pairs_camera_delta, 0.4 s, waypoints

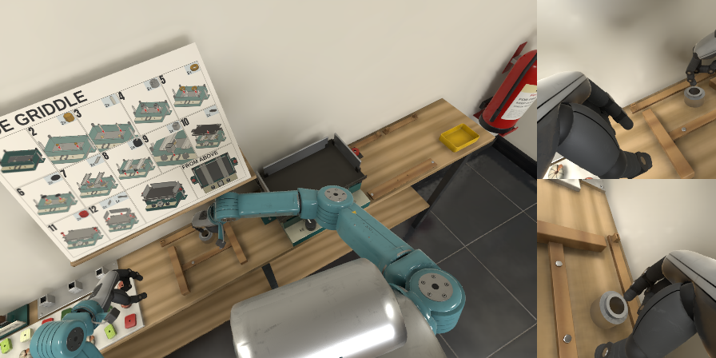R -186 174 955, 12 55 82, -94 -19 27, 40, tips 15 9 124, 15 84 125, 6 44 74. L -338 283 771, 48 32 82, 44 72 -54, 20, tips 15 -22 125, 15 -72 126, 6 -44 74. Base. Camera 912, -12 -55 -83

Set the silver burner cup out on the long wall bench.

R: position x=-28 y=+16 z=+50 rotation rx=+0.3 ry=+0.0 rz=+0.5 thumb thumb_x=+0 thumb_y=+0 thumb_z=+0 index index_x=+0 index_y=+0 index_z=+0 middle middle_x=+0 middle_y=+0 middle_z=+1 | L: position x=+0 y=+0 z=+0 grip=+1 thumb thumb_x=+0 thumb_y=+0 thumb_z=+0 index index_x=+0 index_y=+0 index_z=-1 middle middle_x=+0 middle_y=+0 middle_z=-1 | base forward=+0 left=+0 turn_left=+0.0
